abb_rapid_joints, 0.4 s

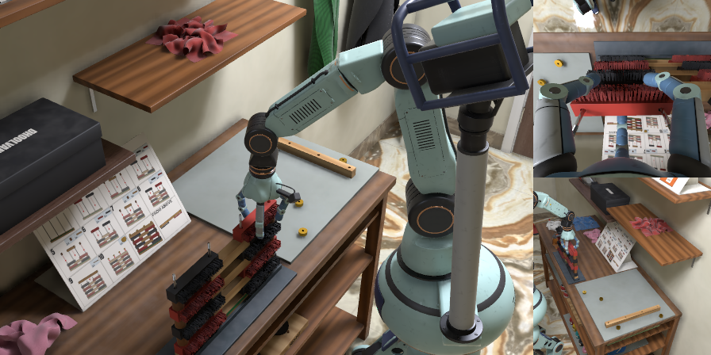R joints -2 3 121 0 48 -31, 368 12 242, 1 0 -100, 84 54 1, 72, tips 0 -44 147, 38 21 147, -39 22 146. Torso joints 285. Base. Camera 183 1177 1289, 12 -78 -61, -99 -14 -1
MoveAbsJ [-1.8,2.7,121.4,-0.2,47.7,-30.7], vmax, fine, tool0;
g_MoveTo 71.7;
Set_thumb [0.0,-43.5,146.5];
Set_index [37.6,20.9,146.7];
Set_middle [-38.9,22.4,146.4];
Set_torso [284.7];
Set_base [0.0,0.0,0.0];

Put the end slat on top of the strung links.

MoveAbsJ [-1.8,1.6,120.5,-0.2,49.7,-30.7], vmax, fine, tool0;
g_MoveTo 71.2;
Set_thumb [0.0,-43.9,147.1];
Set_index [38.1,21.2,146.8];
Set_middle [-37.6,22.3,146.9];
Set_base [0.0,-0.1,0.0];
